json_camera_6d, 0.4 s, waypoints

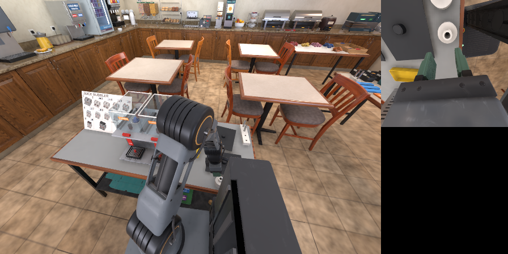R 138 225 728, 21 73 65, -12 68 -73, 42. Base. Head -83 43. Camera 1529, 0 -73 -68
{"arm": {"position": [0.138, 0.225, 0.728], "rotation": [0.971, -0.071, -0.227, -0.120, 0.677, -0.726], "gripper": 0.042}, "base": [0.000, 0.000, 0.000], "head": [-1.451, 0.750]}

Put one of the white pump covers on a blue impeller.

{"arm": {"position": [0.166, 0.266, 0.751], "rotation": [0.959, -0.024, -0.283, -0.195, 0.669, -0.717], "gripper": 0.042}, "base": [0.000, 0.000, 0.000], "head": [-1.451, 0.750]}
